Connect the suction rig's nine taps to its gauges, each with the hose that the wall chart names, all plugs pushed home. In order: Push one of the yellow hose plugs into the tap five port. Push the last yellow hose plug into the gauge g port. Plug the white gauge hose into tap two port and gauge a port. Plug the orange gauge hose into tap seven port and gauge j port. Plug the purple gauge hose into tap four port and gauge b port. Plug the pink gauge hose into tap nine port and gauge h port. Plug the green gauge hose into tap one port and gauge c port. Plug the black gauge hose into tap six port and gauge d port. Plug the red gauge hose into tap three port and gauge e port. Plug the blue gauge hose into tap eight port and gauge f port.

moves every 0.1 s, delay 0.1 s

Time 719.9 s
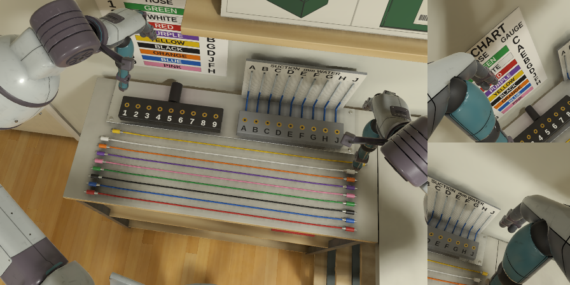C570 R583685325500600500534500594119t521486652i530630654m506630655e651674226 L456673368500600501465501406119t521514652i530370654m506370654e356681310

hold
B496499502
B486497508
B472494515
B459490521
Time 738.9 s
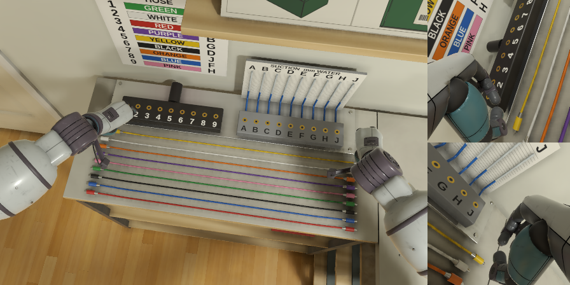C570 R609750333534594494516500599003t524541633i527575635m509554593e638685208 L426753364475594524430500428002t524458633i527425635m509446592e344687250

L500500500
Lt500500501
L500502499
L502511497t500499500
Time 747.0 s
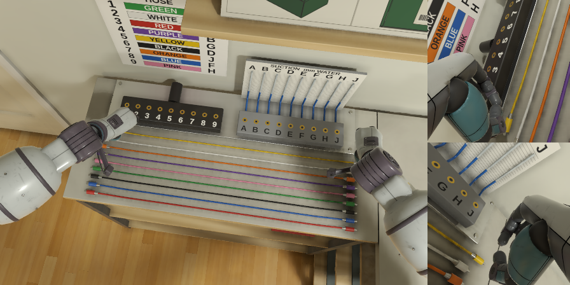C570 R609750333534594494516500599003t524541633i527575635m509554593e638685208 L428758362475593527429501430000t524451633i528435635m509445585e343690249

L496486506498500499500t500505500i499493500m500501504
L494490508498500499500t500508500i499490500m499500507
L496497506
hold
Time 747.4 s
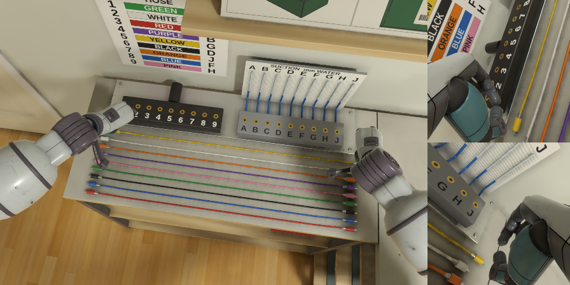C570 R609750333534594494516500599003t524541633i527575635m509554593e638684208 L426753364476594525429500430000t524457633i527427635m509446591e344687250

Lt500501500m500500501
hold
L500501499
L501511497501500500500
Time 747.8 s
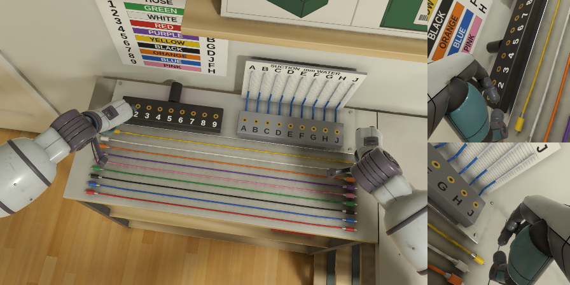C570 R609750333534594494516500599003t524541633i527575635m509554593e638684208 L426753365476594525429500430004t524459633i527424635m508446593e344687250

L503521494502500501500
L503524494502500501500
L502522497502500501500
L501519499
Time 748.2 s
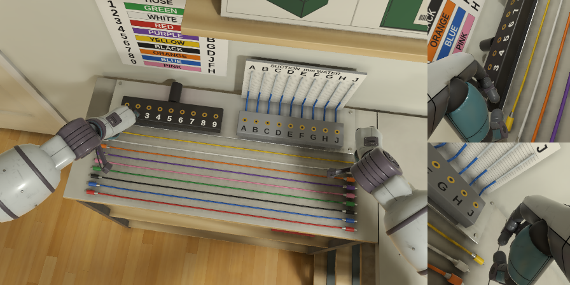C570 R609750333534594494516500599003t524541633i527575635m509554593e638684208 L427761363475593527429501430004t524459633i527424635m508446593e344691250

L500516499e501504502
L499514501i499498501e501500501
L499512502
L499510503i499497501
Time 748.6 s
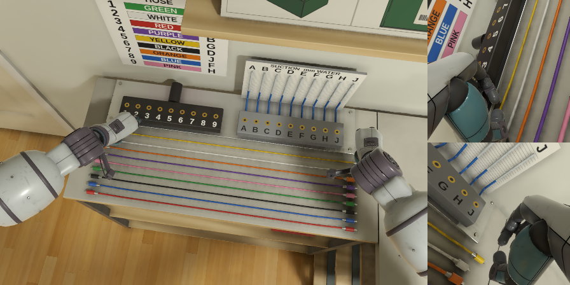C570 R609750333534594494516500599003t524541633i527575635m509554593e638684208 L427766362476593529428503430002t524459633i527427635m508446592e343692249

Li499496502
hold
Lm500499501
Lt501498501i500500501
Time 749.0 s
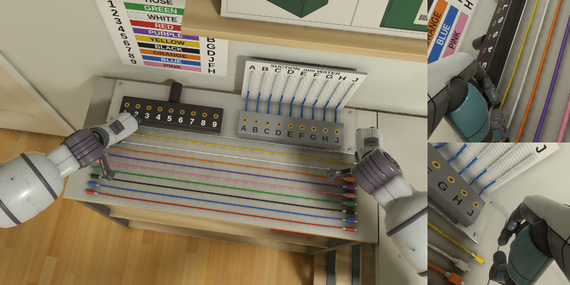C570 R609750333534594494516500599003t524541633i527575635m509554593e638684208 L427766362476592530428504431003t524459633i527426636m509446593e343693249

Lt500495500i500504500
hold
Lt500495500i501505500m500499501
Li500505500
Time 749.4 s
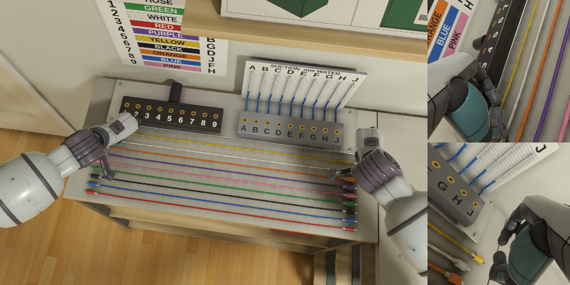C570 R609750333534594494516500599003t524541633i527575635m509554593e638684208 L428766362476592530428504430000t524454633i527430636m509447592e343693249

Lt500497500
Lt500497500i500503500
Lt500496500
Lt500499499i500502498m499499501
Lt501492496i502510495m500499498
Lt501496497i501507496m500500496
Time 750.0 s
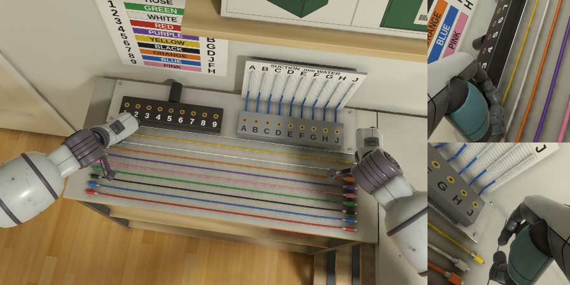C570 R609750333534594494516500599003t524541633i527575635m509554593e638684208 L428766362476592530428504430000t524451633i528434636m509447592e343693249

L498508502t500499499i500502499
L497502500i500501499m500500496
L497496498m500500496
L498490499t500499499i500501499
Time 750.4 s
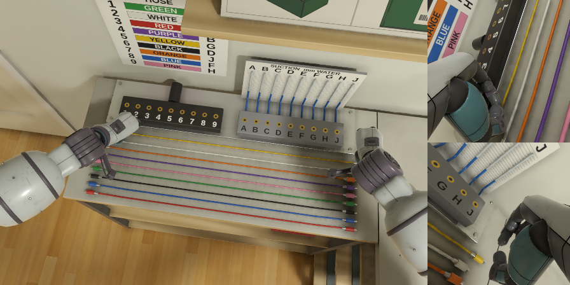C570 R609750333534594494516500599003t524541633i527575635m509554593e638684208 L427766362475593529428503430000t524451633i528435635m509446587e343692249

L501486499m500499498
L502485499m500499500
L502485500
L501490501t501499500
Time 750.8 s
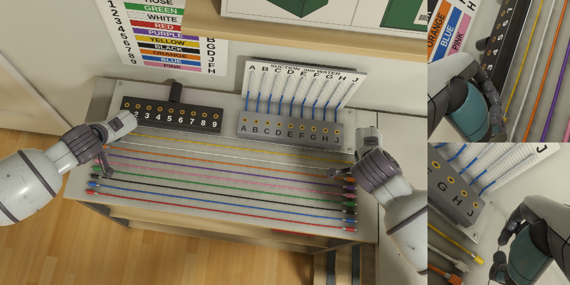C570 R609750333534594494516500599003t524541633i527575635m509554593e638684208 L428760361475593528429501430000t524451632i528435635m509445585e343690249

hold
hold
L498493501
L497486503499500499500t500501500i500498500m500500502
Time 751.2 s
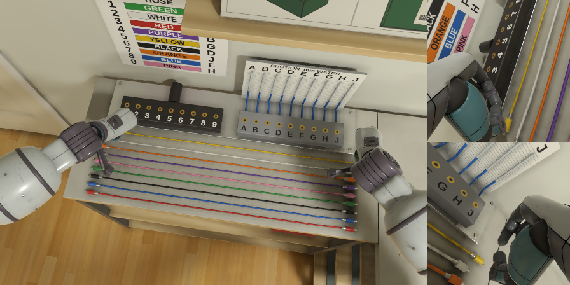C570 R609750333534594494516500599003t524541633i527575635m509554593e638684208 L428758361475593527429501430000t524452633i528435635m509445585e343690249

L496486506498500499500t500505500i499493500m500500503
L495492508497500499500t500507500i499490500e504493504
L496497507m499500506
L498499503
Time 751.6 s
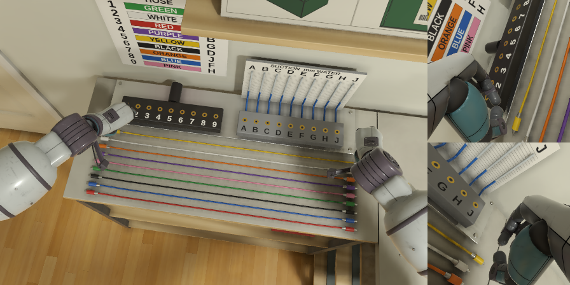C570 R609750333534594494516500599003t524541633i527575635m509554593e638685208 L426753364476594525429500430000t524457633i527427635m509445588e344687250

hold
hold
L503511497501500501500
L505521495502500501500
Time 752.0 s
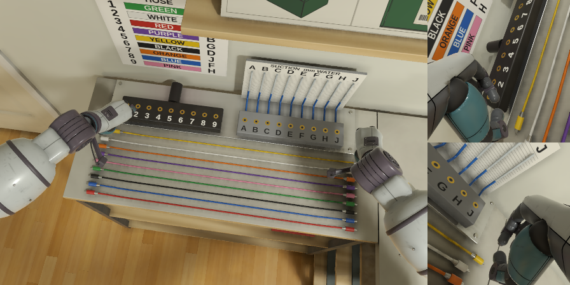C570 R609750333534594494516500599003t524541633i527575635m509554593e638685208 L426753364476594525429500430003t524459633i527424635m508445593e344688250

L504525496502501501500
L501523498502501501500
L501519498
L500517499t500500501e500504500
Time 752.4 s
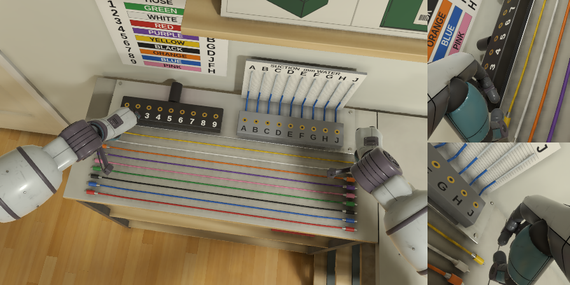C570 R609750333534594494516500599003t524541633i527575635m509554593e638685208 L427763363475593528428501431002t524459633i527426634m508445593e343692250

L500514501500500500500i499498501e501501501
L499513502i499497502
hold
hold
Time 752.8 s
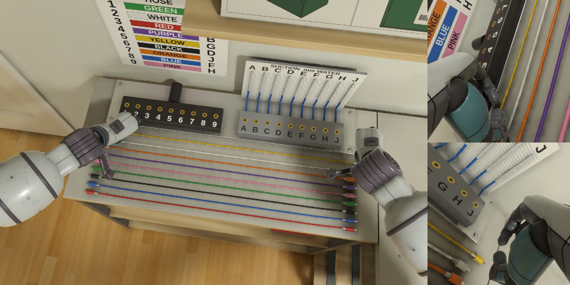C570 R609750333534594494516500599003t524541633i527575635m509554593e638685208 L427766362476592530427503431002t524459634i527427635m508446593e343692249

Li499497501
hold
Lt500498500i500500501
Lt500494500i500504501
Li501504500
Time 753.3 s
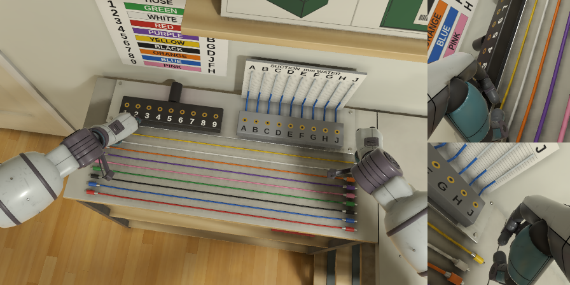C570 R609750333534594494516500599003t524541633i527575635m509554593e638685208 L428766362477592531427504432000t524457634i527427636m508446592e343693249

Lt500495500i501505500
Lt500496500i501505500
Lt500496500i500504500
Lt500499499i500500499
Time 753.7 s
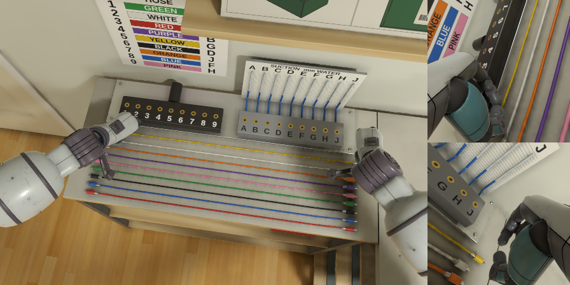C570 R609750333534594494516500599003t524541633i527575635m509554593e638685208 L428766362476592530428504431000t524451634i528433636m508446592e343693249

Lt501495497i501506497m500499500
Lt501493495i502509495m500500496
Lt502487493i503515492
Lt502490495i502510494m500500496
Lt501495497i501505497m500500496
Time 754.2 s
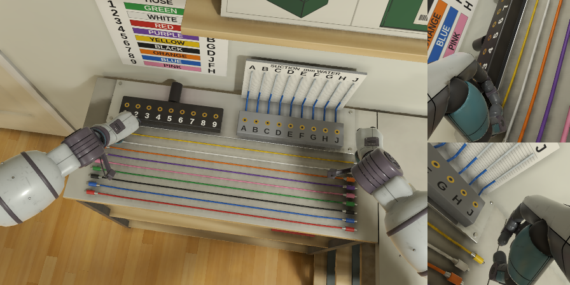C570 R609750333534594494516500599003t524541633i527575635m509554593e638685208 L428766363476592530427504431000t524450633i528435635m508446588e343693249

L497503499t500499499i500501499m500500496
L497497498t500500499i499500500m500500496
L499491499m500500496
L501486500m500499498
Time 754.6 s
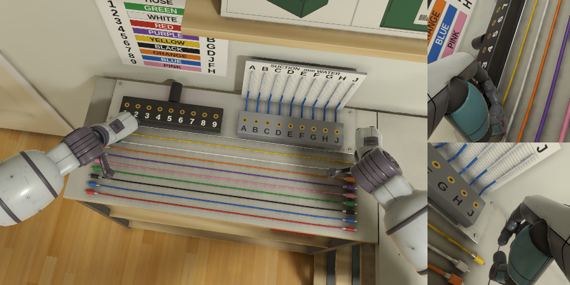C570 R609750334534594494516500599003t524541633i527575635m509554593e638685208 L427765362475593528428502431000t524451632i528434635m509446583e343692249

L502484500i500501499m500499500
L502485500t500499500m500500502
L501491500m500500502
Lm500500502
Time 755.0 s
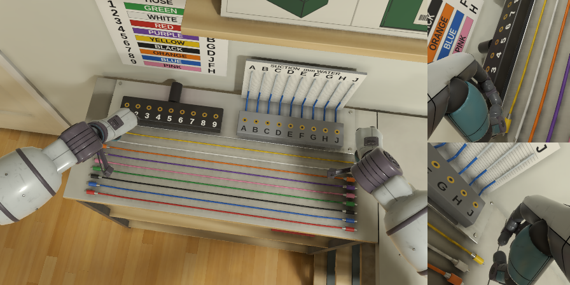C570 R609750333534594494516500599003t524541633i527575635m509554593e638685208 L428759362475593528428501431000t524451633i528434635m509446584e343690249

hold
hold
L499492501499502499500t500500499i500500499m500500501
L498485503498505499500t500503500i499496500m500500504e499492498
L495485507498507499500t500507500i499491500m500500507
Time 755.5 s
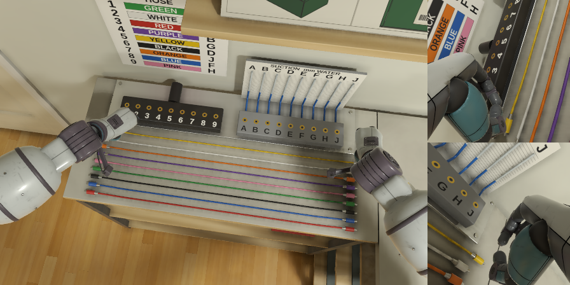C570 R609750333534594494516500599003t524541633i527575635m509554593e638685208 L428757362476593528427501432000t524451632i528434635m509445586e343689249

L495490509498507499500t500508501i499490501
L496497506i499493501m500500504
L499500503499501500500
hold
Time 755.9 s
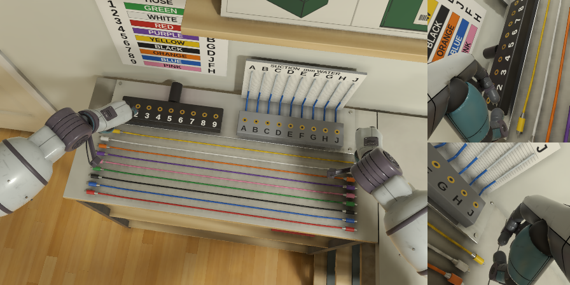C570 R609750333534594494516500599003t524541633i527575635m509554593e638685208 L426753365479594527422500438004t524459633i527424636m509445592e344688249

hold
L501511495505500503500
L503522492510500505500
L503526493511500505500t500499500
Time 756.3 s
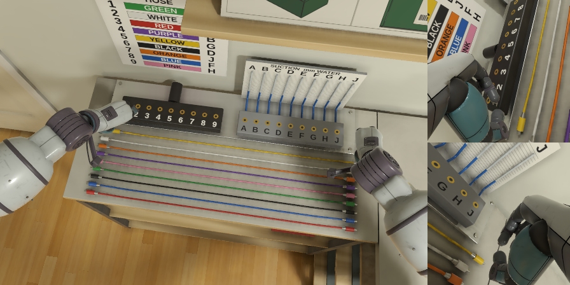C570 R609750333534594494516500599003t524541633i527575635m509554593e638685208 L426756364476592531422501438005t524460633i526423636m509446593e342690248

L502523495509500505500e497509497
L502520497505500503500e499505499
L501516499
L500512500
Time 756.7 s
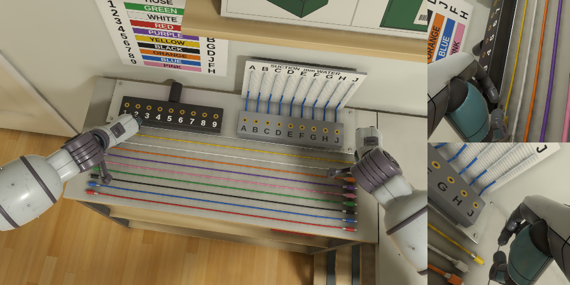C570 R609750333534594494516500599003t524541633i527575635m509554593e638684208 L427764363472587541422503438004t524459633i526423636m509446593e342692248

L500508500
Li500501500
hold
hold
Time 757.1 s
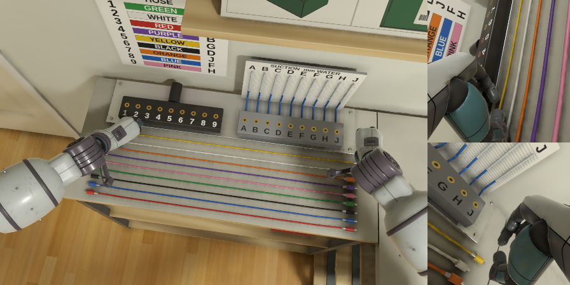C570 R609750333534594494516500599003t524541633i527575635m509554593e638684208 L427767362472586542421505438004t524459633i526424636m509446592e341694247

hold
L499506502m499499502
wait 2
L499507502
hold
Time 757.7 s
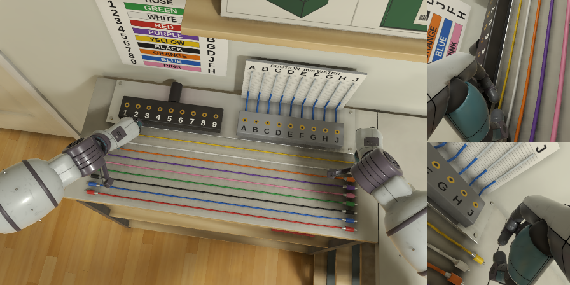C570 R609750333534594494516500599003t524541633i527575635m509554593e638684208 L427767362473586543421506439003t524459633i527424636m508446593e341694247

L500506502
Lm500498502
hold
hold
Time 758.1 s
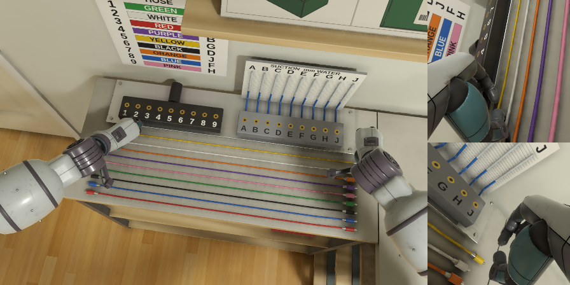C570 R609750333534594494516500599003t524541633i527575635m509554593e638684208 L427767362473586543421505439003t524459633i527424636m508446593e341694247

hold
L499506503m500498502
hold
hold
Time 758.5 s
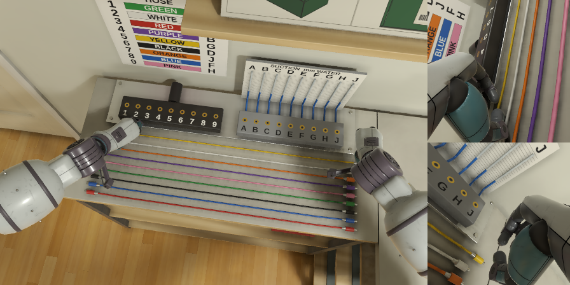C570 R609750333534594494516500599003t524541633i527575635m509554593e638684208 L427768362473586543421506439003t524459633i527424636m508446593e341694247

L500506503
Lm500497502
hold
hold
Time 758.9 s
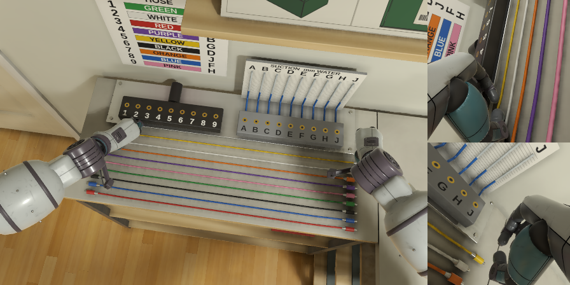C570 R609750333534594494516500599003t524541633i527575635m509554593e638684208 L427768362473586543421506439003t524459633i527424636m508446592e341695247

Li500500499
Lm500498503
hold
L499506504
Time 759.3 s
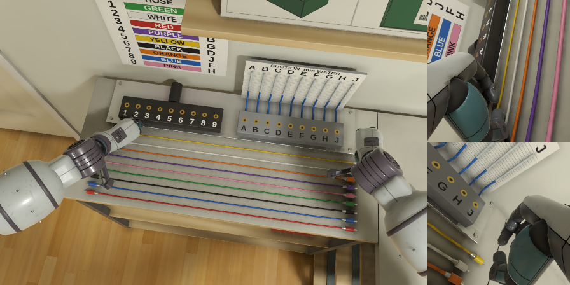C570 R609750333534594494516500599003t524541633i527575635m509554593e638684208 L427768362473586543421506439003t524459633i527424635m509446593e341695247

hold
L499506504
Lt501500500i500500501
hold
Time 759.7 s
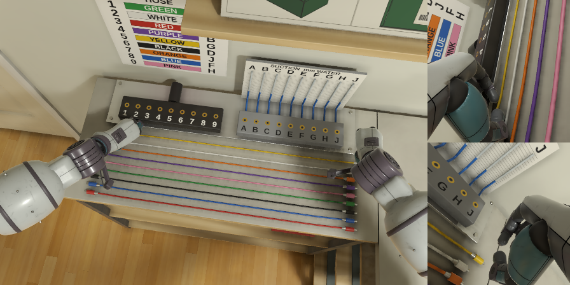C570 R609750333534594494516500599003t524541633i527575635m509554593e638684208 L427768362473586543421506439003t524459633i527424635m509446593e341695247

hold
Lt501501500
Lt501500500i500501500m500498502
Lt500496500i500504500m500499501
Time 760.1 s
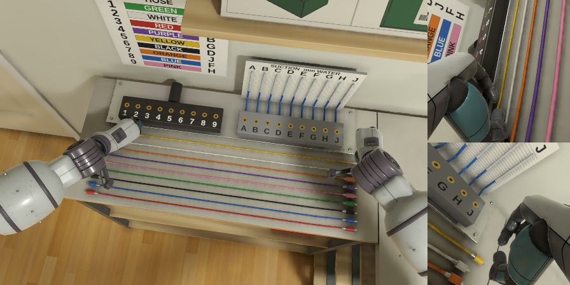C570 R609750333534594494516500599003t524541633i527575635m509554593e638684208 L427768362473586543421506439004t524459633i527424635m509446593e341695247

Lt500495500i501505500
Lm500499500
Lt500501500i501505500m500499501
Lt500503500i500505500
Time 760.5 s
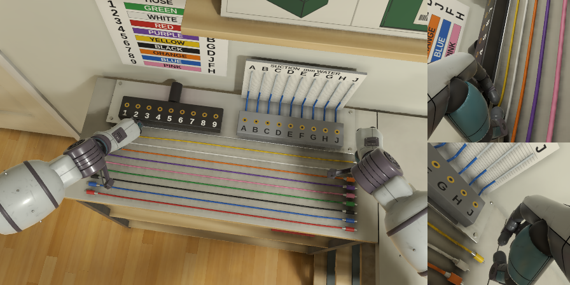C570 R609750333534594494516500599003t524541633i527575635m509554593e638684208 L428768362473586543421506439000t524455633i527428635m509447592e341695247

Li500505500
Li500505500
Li501504500
Li501504500
